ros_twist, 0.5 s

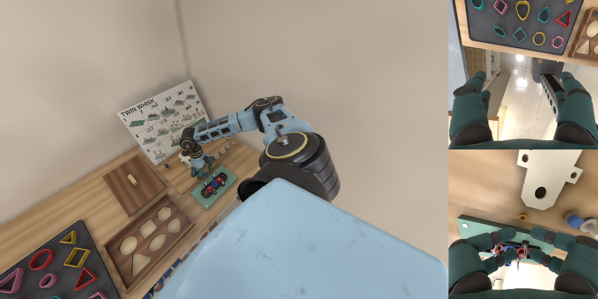R 387 -340 42, -21 -4 -98, 16 -99 1, 17, tips 18 -17 109, 19 17 109, -19 16 109, -19 -17 109. L 327 363 288, 0 0 -100, 0 -100 0, 112, tips 19 66 131, 19 -66 131, -19 -66 131, -19 66 131. Base. Head -56 51. Camera 95 -63 690, 35 -53 -77, -83 -56 0

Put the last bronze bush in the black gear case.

right_twist: {linear: {x: 0.000, y: 0.001, z: -0.040}, angular: {x: 0.01, y: -0.02, z: 0.00}}
right_gripper: {position: 0.018}
right_thumb: {thumb_x: 0.000, thumb_y: 0.000, thumb_z: 0.000}
right_index: {index_x: 0.000, index_y: 0.000, index_z: 0.000}
right_middle: {middle_x: 0.000, middle_y: 0.000, middle_z: 0.000}
right_ring: {ring_x: 0.000, ring_y: 0.000, ring_z: 0.000}
left_twist: {linear: {x: 0.000, y: 0.000, z: 0.000}, angular: {x: 0.00, y: 0.00, z: 0.00}}
left_gripper: {position: 0.112}
left_thumb: {thumb_x: 0.000, thumb_y: 0.000, thumb_z: 0.000}
left_index: {index_x: 0.000, index_y: 0.000, index_z: 0.000}
left_middle: {middle_x: 0.000, middle_y: 0.000, middle_z: 0.000}
left_ring: {ring_x: 0.000, ring_y: 0.000, ring_z: 0.000}
cmd_vel: {linear: {x: 0.000, y: 0.000}, angular: {z: 0.000}}
head: {pan: 0.00, tilt: 0.00}
